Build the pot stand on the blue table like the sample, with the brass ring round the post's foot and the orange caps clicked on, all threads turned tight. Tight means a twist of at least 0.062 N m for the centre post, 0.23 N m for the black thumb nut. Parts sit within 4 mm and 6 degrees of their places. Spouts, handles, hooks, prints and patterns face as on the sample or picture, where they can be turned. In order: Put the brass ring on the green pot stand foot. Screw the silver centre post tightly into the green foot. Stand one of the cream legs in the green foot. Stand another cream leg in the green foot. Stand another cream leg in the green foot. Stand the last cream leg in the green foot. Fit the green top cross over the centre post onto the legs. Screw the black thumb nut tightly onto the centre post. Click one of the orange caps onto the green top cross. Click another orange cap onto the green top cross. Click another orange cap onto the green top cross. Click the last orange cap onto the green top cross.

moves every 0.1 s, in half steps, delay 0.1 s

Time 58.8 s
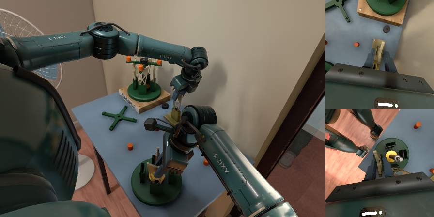C540 R502625330462593500502501600020e550580260 L520625419479594528578498562027e459558391

L500500500
L500500500500500500474
hold
hold
hold
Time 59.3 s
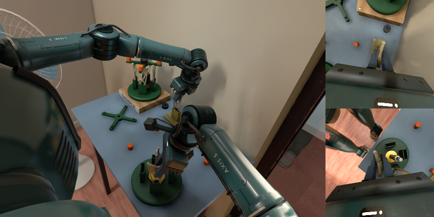C540 R502625330462593500502501600020e550580260 L520625419479594528578498562007e459558391

hold
hold
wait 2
R500470500 L499472501
R501440501500502500506 L499442501
R513426505501510499500 L497424500500504500500
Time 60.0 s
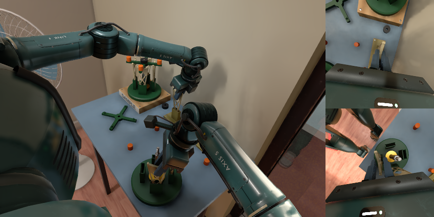C540 R502619330462593501503500600024e551577260 L520620420480594528578498562006e458555392

R529430508500518500500 L496428496500510500500
R561446520500526500500 L495446486500522500500e477460519
R589466529500532500500 L493470474500532500500
R603484538500536500500 L490486468500538500500
R606498547500536500500 L490490466500538500500
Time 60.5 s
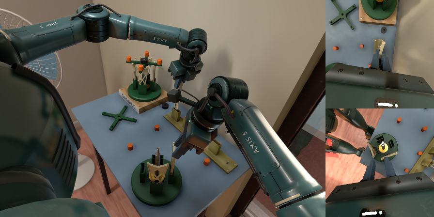C540 R519607336464593510527500596026e554570258 L518608414486594532590498544006e452546398

R595502565500534500500 L490492463500538500500
R580504581501534499500 L490494463500538500500
R563504597501536499500 L489496464500538500500
R547504607501536499500 L489496461500538500500
R532504615501534499500 L490496460500540500500
